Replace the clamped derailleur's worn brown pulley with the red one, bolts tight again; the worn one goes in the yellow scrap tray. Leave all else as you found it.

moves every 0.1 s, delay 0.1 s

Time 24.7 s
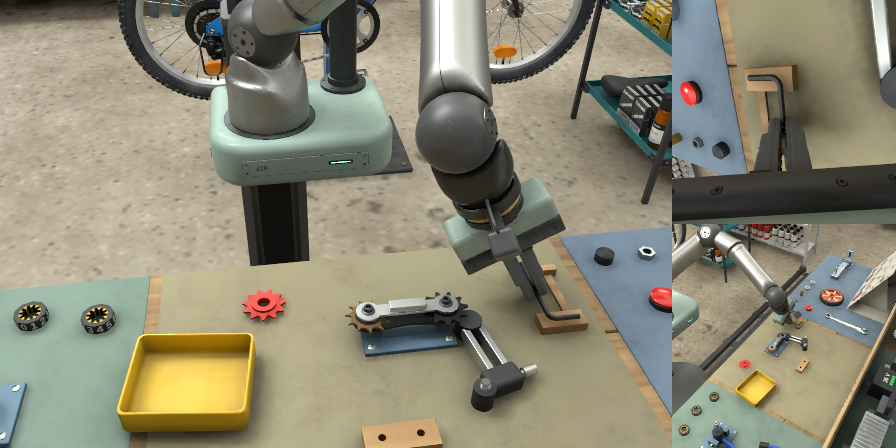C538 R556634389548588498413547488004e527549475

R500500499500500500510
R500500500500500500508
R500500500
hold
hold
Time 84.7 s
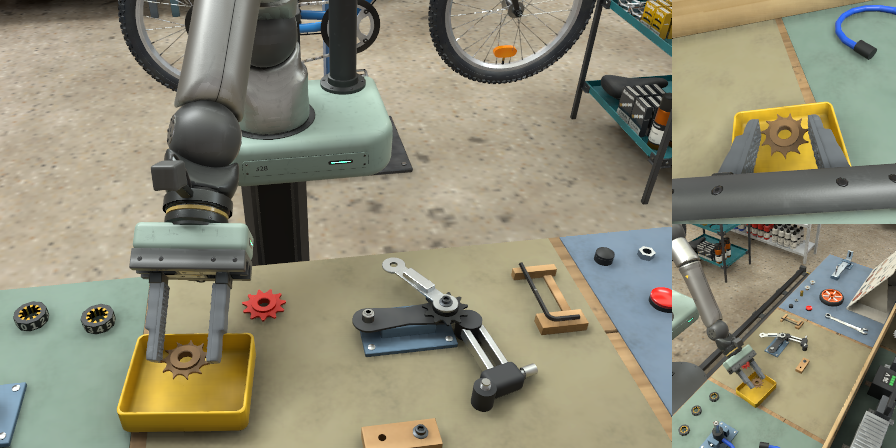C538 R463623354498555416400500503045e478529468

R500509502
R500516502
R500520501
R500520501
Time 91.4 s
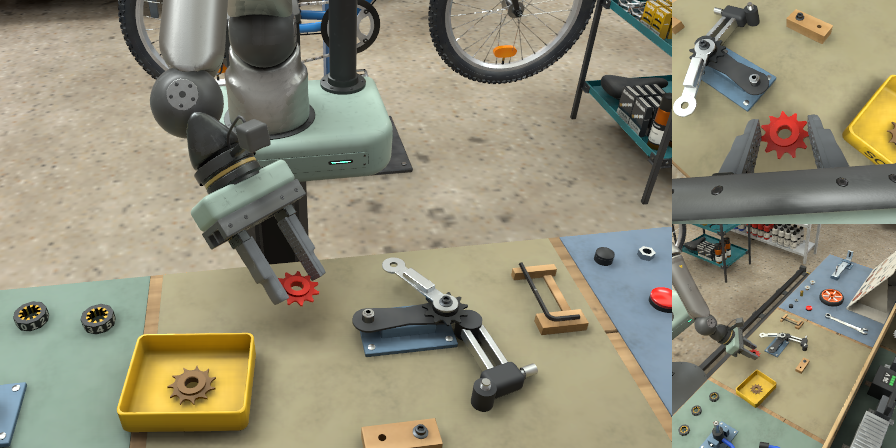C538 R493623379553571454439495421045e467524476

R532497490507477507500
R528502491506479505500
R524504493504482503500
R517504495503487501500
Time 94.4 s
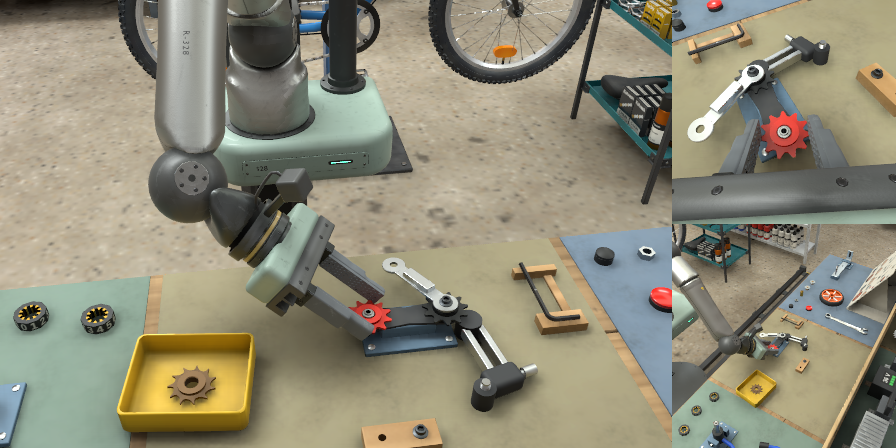C538 R509628375579557479475500403058e463537457

hold
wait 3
R500498500
R500496500
R500494500
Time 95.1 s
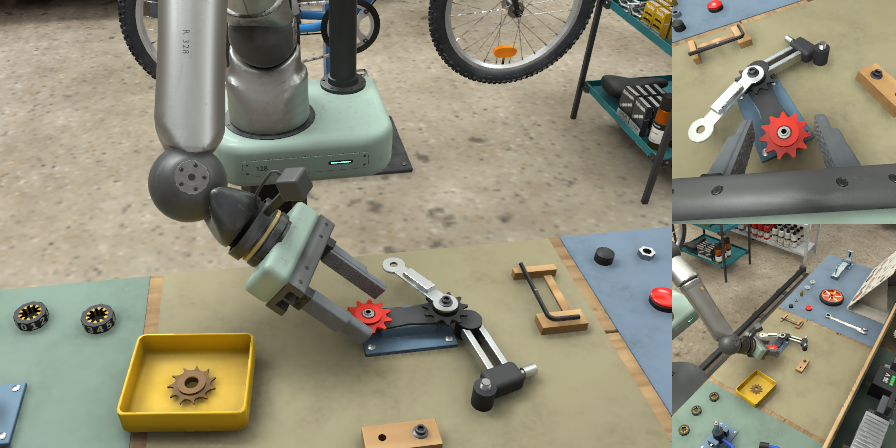C538 R509627375579557479475500403058e463537457

R500493500
R502494502501502500500
R504497504501505501500
R506497507501510502500
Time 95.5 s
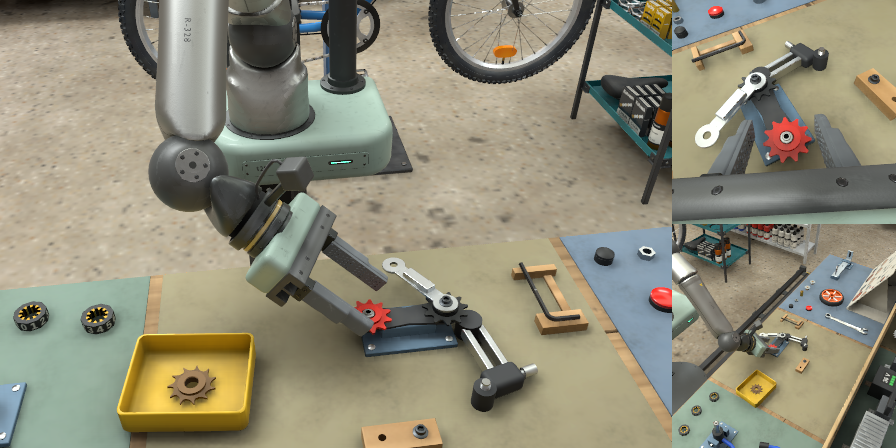C538 R510625375578558477471501404058e464534460

R508495510501514502468
R511494512500518502500
R513494514499520501500
R513493516499521500500
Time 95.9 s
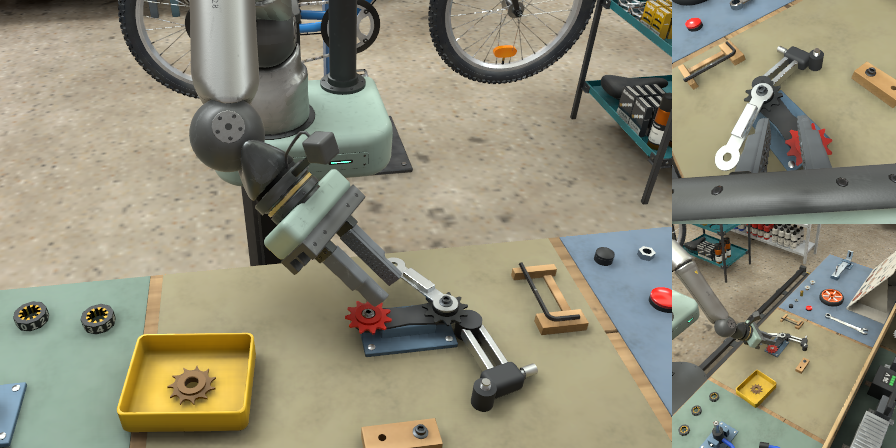C538 R514622381568560458447500415026e468526472

R512493515499521499500
R511495513498519498500
R509496511498516498500
R507497508498511498500
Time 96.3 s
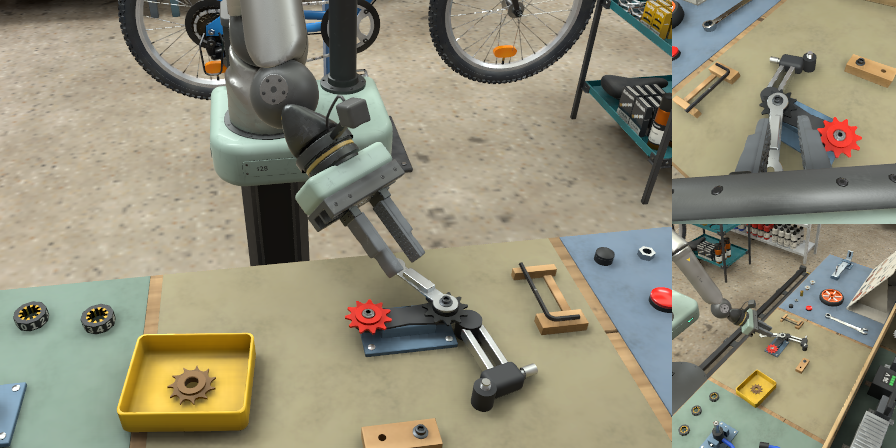C538 R519620387555557439425499433026e472521483

R504498505498507498500
R501499502
R501499500500501499500
hold
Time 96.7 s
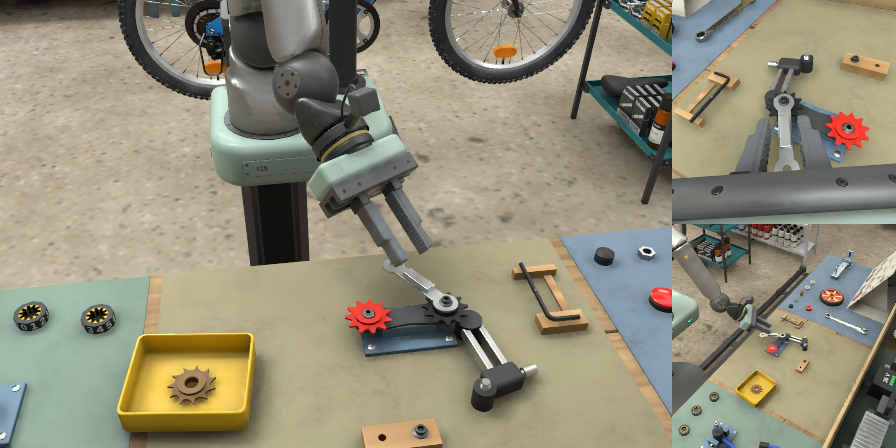C538 R520619388552555434421500438026e474520485

hold
R501503499
R502507497
R503511497500501500500
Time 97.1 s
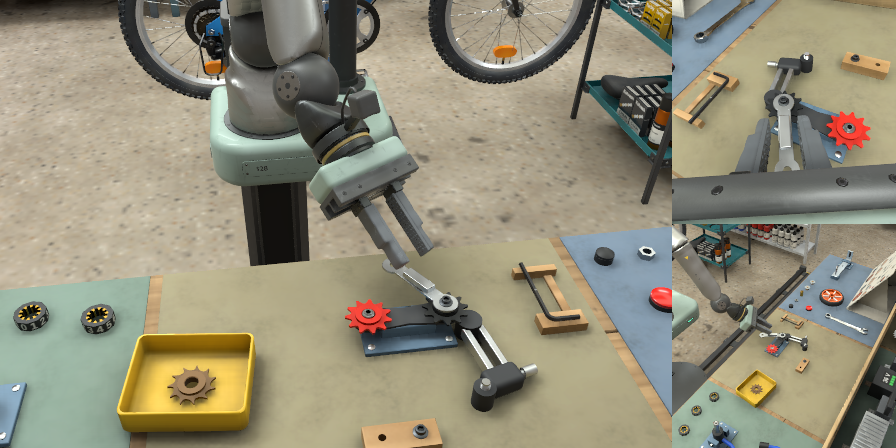C538 R521621387552555434421500438026e474521483

R502512497
R502510498
R500506499
R500503500
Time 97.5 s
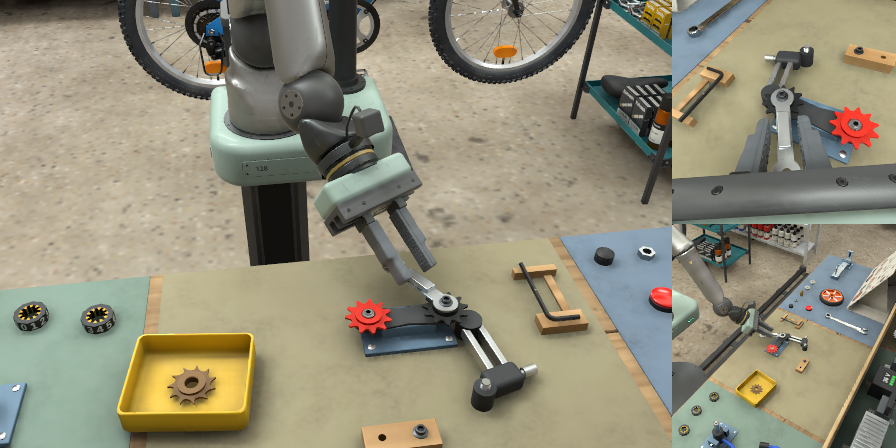C538 R521625387551555434421500439026e476522480

hold
hold
R500500501500500500474
hold
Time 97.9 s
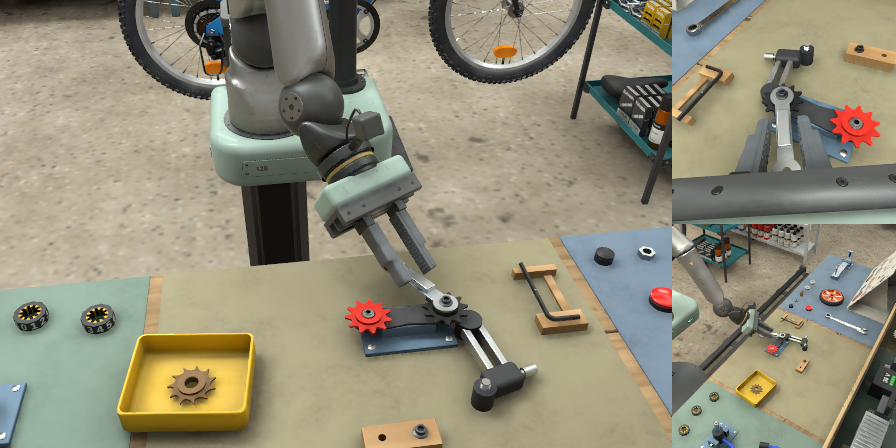C538 R521625387551555434421500439012e476522480

hold
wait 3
R500499500502500502500
R501498500504500503500
R501498500505499504500
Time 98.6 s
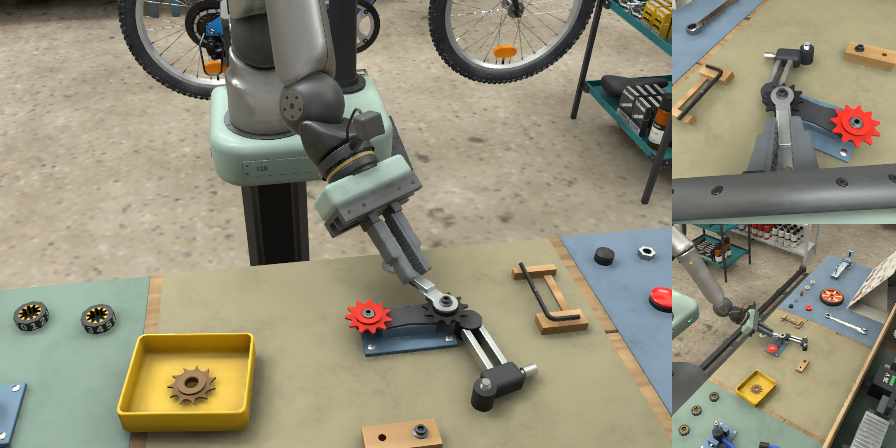C538 R522625387550557435421500439012e475522481

R500497499506498504500
R498497497504493503500
R496498495502486502500
R495499495500482501500
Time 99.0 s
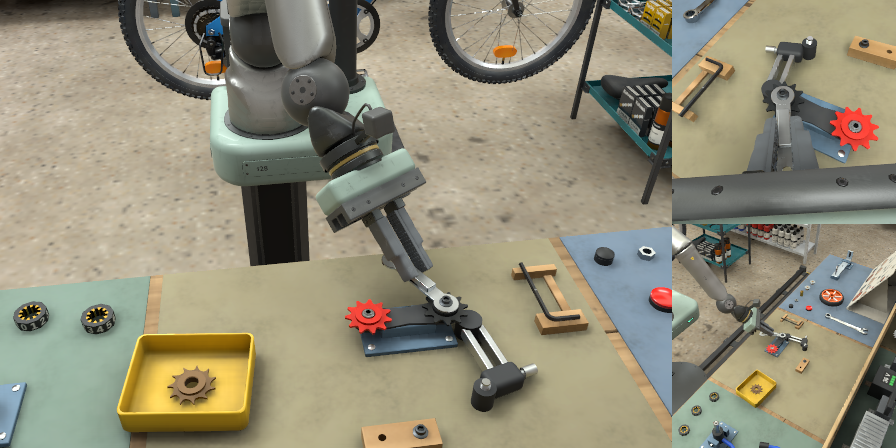C538 R521624386551564443426500433012e470522479

R495499494499481500500
R496499494500481500500
R496499494500480500500
R496499493499480500500
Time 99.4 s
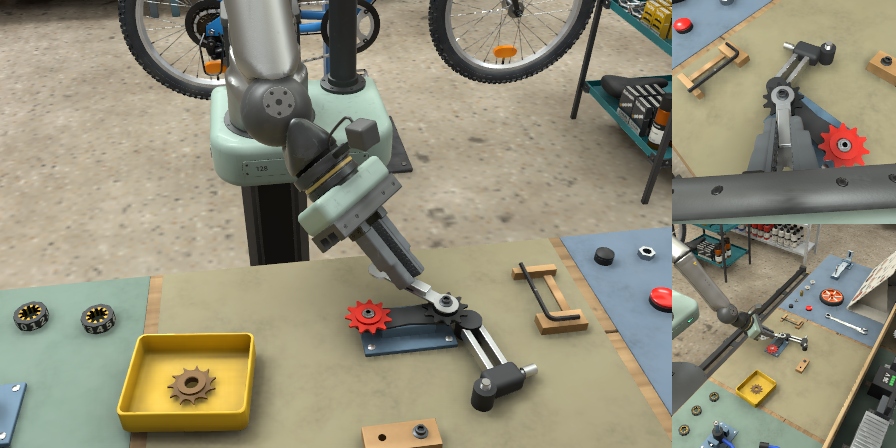C538 R519624383566565462449501414012e466527471

R497499493499481500500
R498499493499481499500
R498500493500481499500
R499499492500481500500
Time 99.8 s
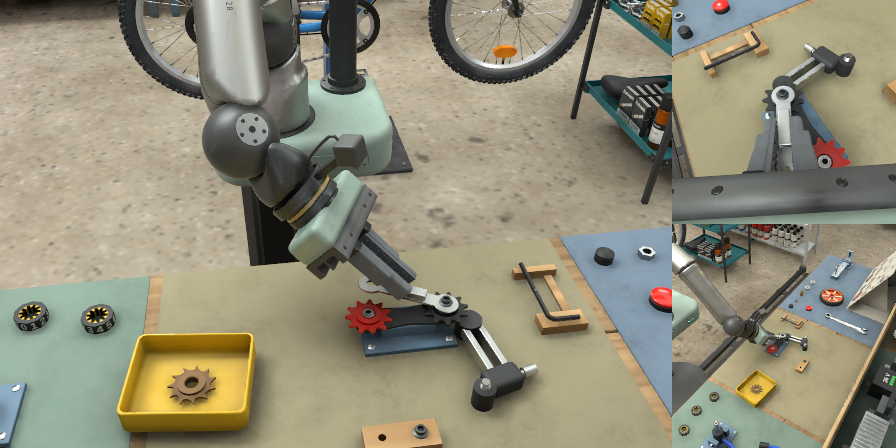C538 R518624381575564483478500402012e464533461

R499500493499481500500
R499500494499484500500
R500500495500488499500
R500502497500492497500
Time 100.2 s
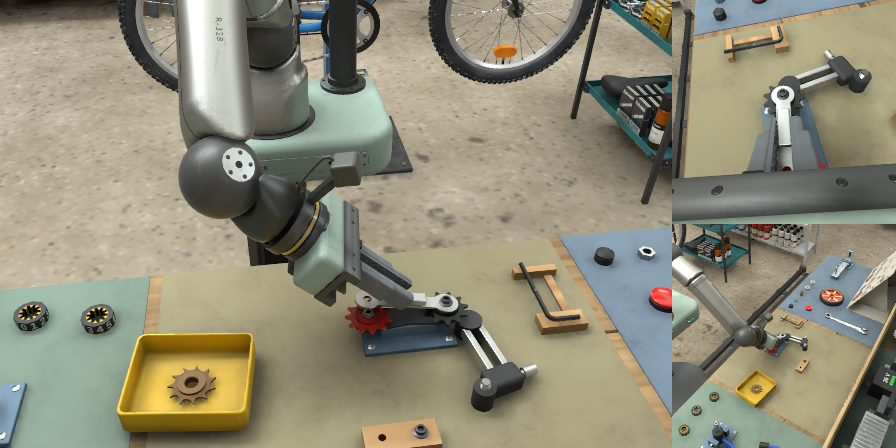C538 R518624378576564504505500400012e464541452

R500503498500496494500
R499502499500498495500
R499502498500498499500
R500502499500497500500
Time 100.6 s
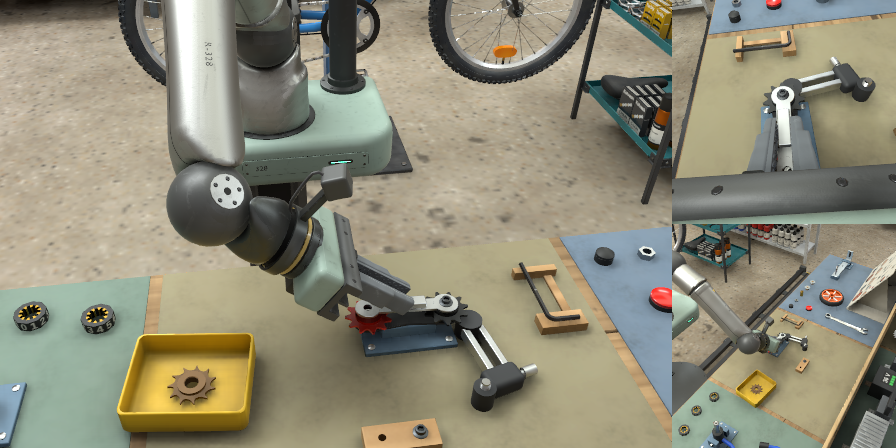C538 R517625377580559509512500401012e462545449

R500502499500497500500
R500502498500497500500
R500502499500497500500
R500501499500500501500
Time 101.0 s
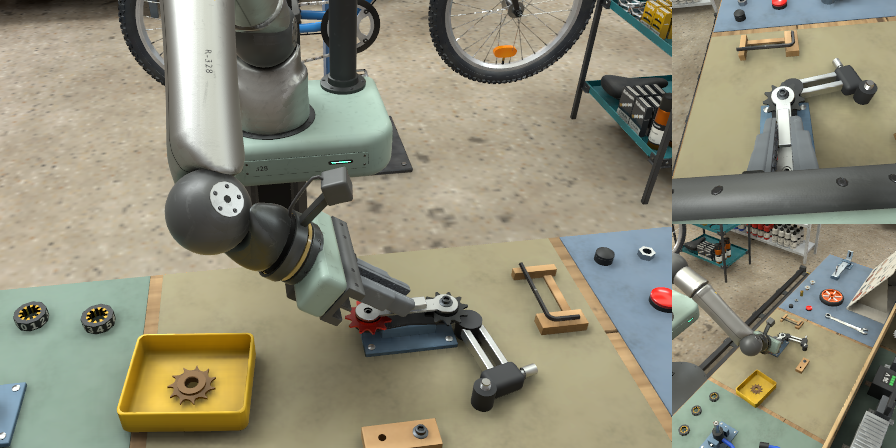C538 R517625377580559513516500401012e462546447

R500501500500503501500
hold
hold
hold
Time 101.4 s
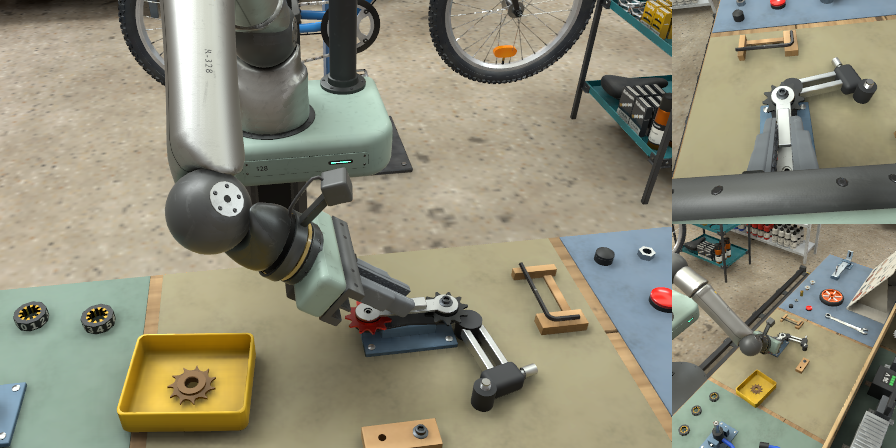C538 R517625377580559511514500401012e462546448

R500501500500500500514
hold
R500500500
hold
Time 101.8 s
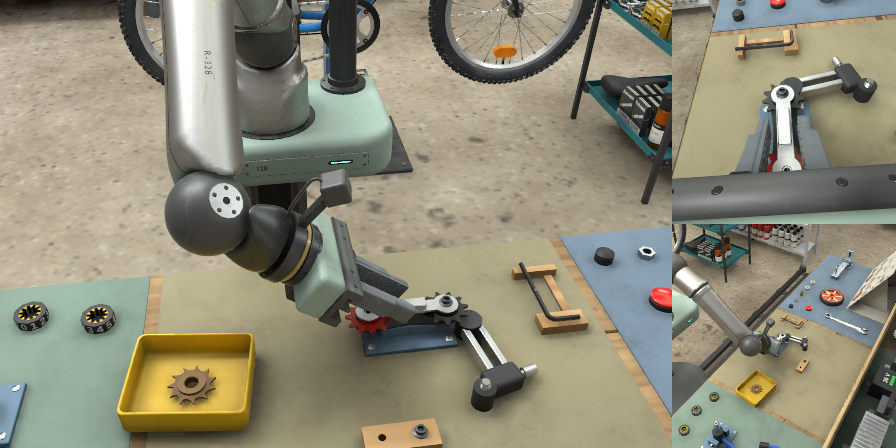C538 R517625377580559512514500401026e462546448

hold
hold
R500498500
R500495500
R500493500
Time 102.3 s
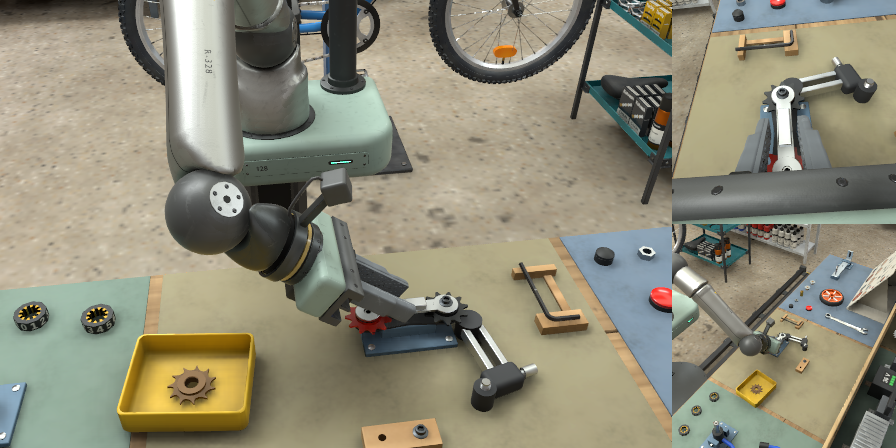C538 R517624377580559512514500401026e462545449

R500493499500501501500
R500494497501503502500
R501495495501506504500
R500496490502511507500
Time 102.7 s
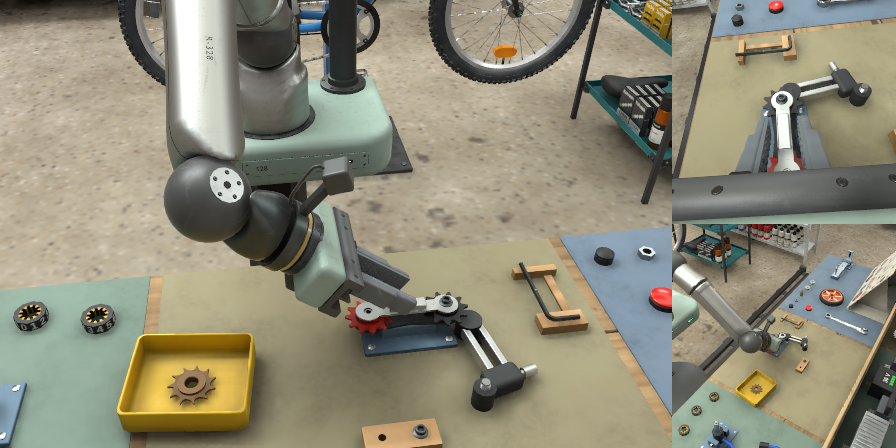C538 R517622376579561509511501401026e463543450

R500495486503516509494
R501495482503522510500
R501494479503526511500
R501496478502527510500
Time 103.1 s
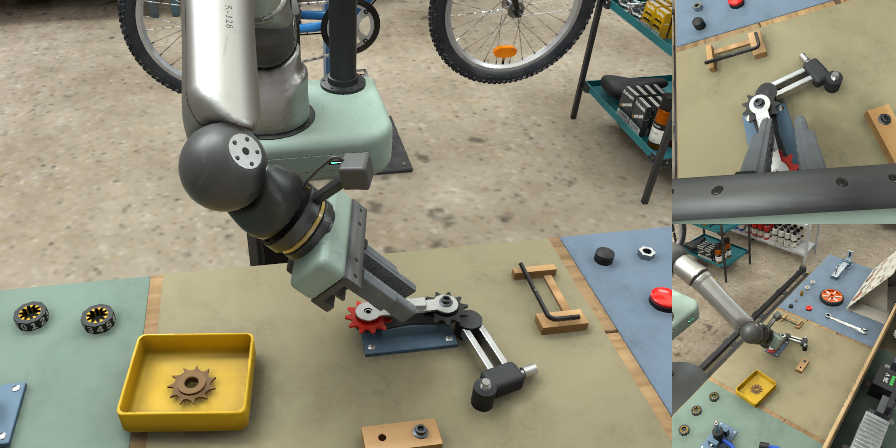C538 R518619369569572491482505402020e470538456

R500498478500528508500
R500499479499529506500
R500501479498529504500
R501504478496528502500
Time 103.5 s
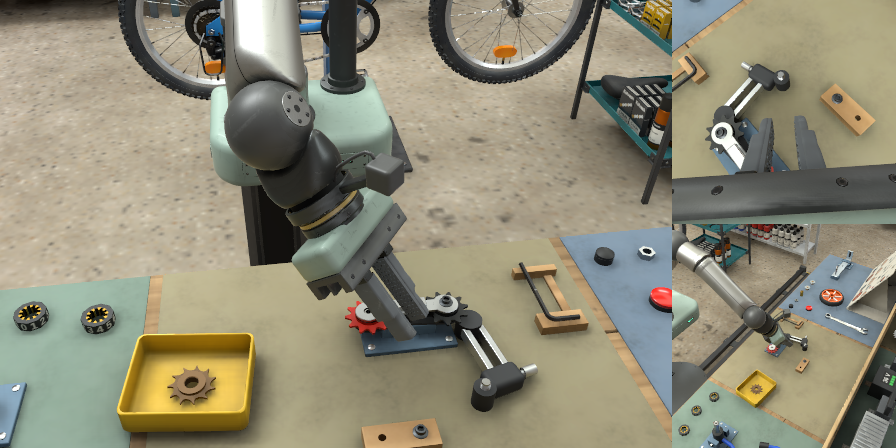C538 R518618359552578466442502418020e479534461

R500505478495528500500
R500507478493528498500
R501509479492528497500
R501509482492524496500
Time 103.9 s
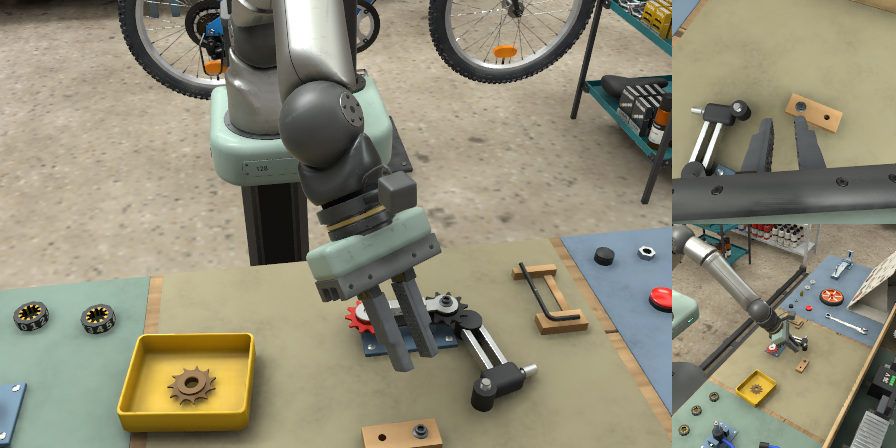C538 R518621349532574441413498450020e488535463

R501508485492520495500
R499507488494514496500
R501505493496509498500
R500502496
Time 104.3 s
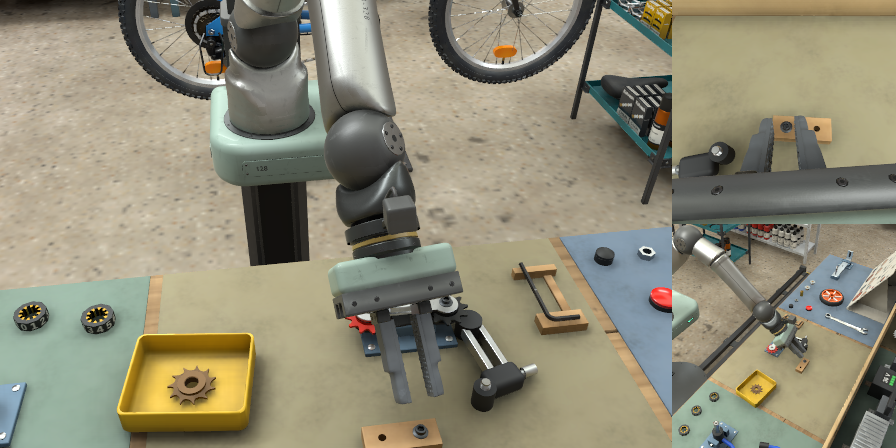C538 R518624343519566427403500475020e493537461

R500501499499501500500
hold
hold
R501502498
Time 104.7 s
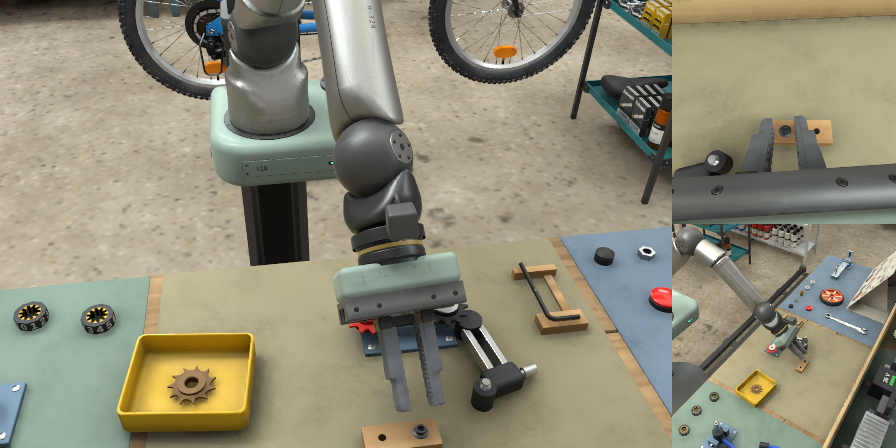C538 R518625343517564425403500477020e492538461

R501505495
R501509493
R502510494
R501508496
